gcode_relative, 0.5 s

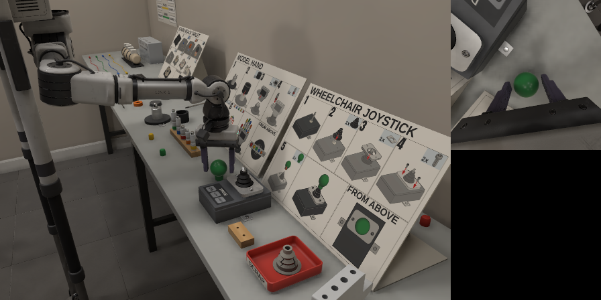R 511 -476 37, 0 0 -100, -72 70 0, 62. Base. Camera 7 -1273 541, 50 75 -43, 82 -57 -4

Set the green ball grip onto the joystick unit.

G91 G1 X-0.8 Y-0.7 Z-6.7 A0.0 B0.0 C-0.5 S22.1
